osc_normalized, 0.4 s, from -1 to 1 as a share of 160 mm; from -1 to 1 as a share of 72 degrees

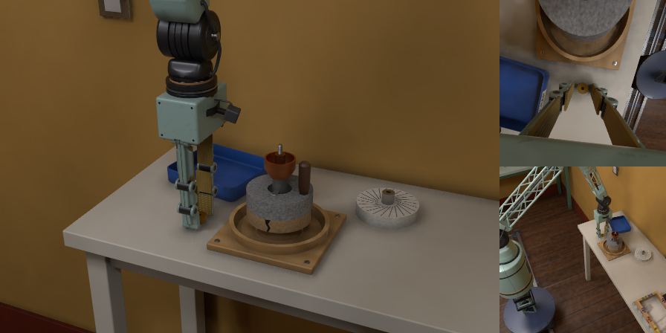R 781 35 28, 1 0 -100, -100 0 -1, 46. Camera -193 -515 661, 82 37 -44, 41 -91 -1

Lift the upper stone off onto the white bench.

[-0.001, -0.001, 0.080, 0.000, 0.000, 0.000, 0.14]
